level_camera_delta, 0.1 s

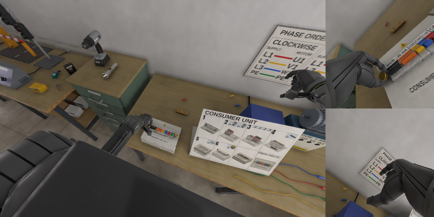R 452 314 318, 17 89 43, 33 -46 82, 42, tips 13 2 104, 13 77 105, 5 37 63, -8 34 56, -18 33 50. L -87 648 330, 0 100 0, -36 0 -93, 2, tips 1 -27 105, 24 -47 105, 6 -38 58, -8 -34 53, -18 -34 47. Base. Head 22 55. Camera 1506, 0 82 57, 100 0 0

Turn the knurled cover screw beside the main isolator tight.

R500500500500500500499t500501500m500500500r500500500l500500500 L501500499500500500506t502505500i499493500m500500499r500500500l500500500 B500500500
